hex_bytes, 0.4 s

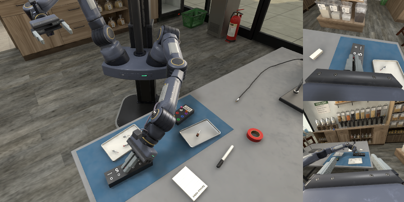R -412 324 773, 66 22 -72, -74 3 -67, 110. L -122 650 350, -63 61 -47, -60 0 80, 6. Camera 701, -3 68 73, 100 4 0

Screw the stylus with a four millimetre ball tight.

8008018007FF8008000007FF8017FD7FA808800CFD
